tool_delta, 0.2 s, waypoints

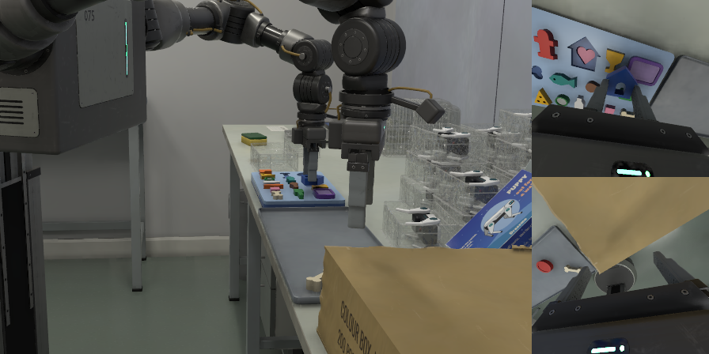R 130 248 926, 0 100 0, -22 0 -98, 110. L 113 383 1725, 0 100 -1, 17 -1 -99, 41. Camera 452, 0 22 98, 100 -2 0

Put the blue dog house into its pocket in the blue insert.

R500500500500500500500 L517447503501500504490
